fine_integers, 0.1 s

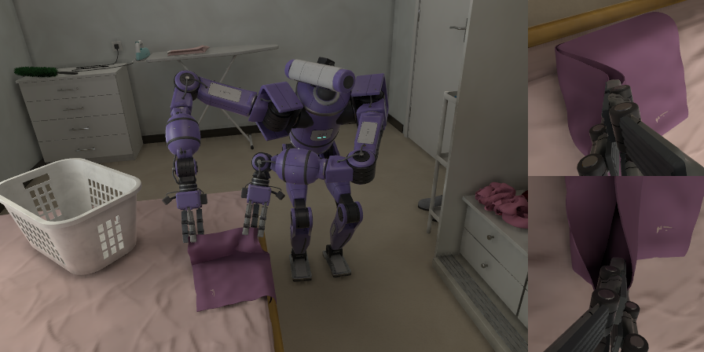R 478 -545 581, 42 0 -91, 91 0 42, 0. L 479 -332 581, 39 -24 -89, 92 0 40, 0. Camera 1687 -349 1375, -90 5 -43, 9 99 -7
47808,-54498,58140,19844,19776,4389,0,47895,-33169,58054,19406,18492,1630,0

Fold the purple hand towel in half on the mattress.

51498,-54722,61340,19626,19596,4655,0,51541,-33380,61355,19251,18327,2059,37
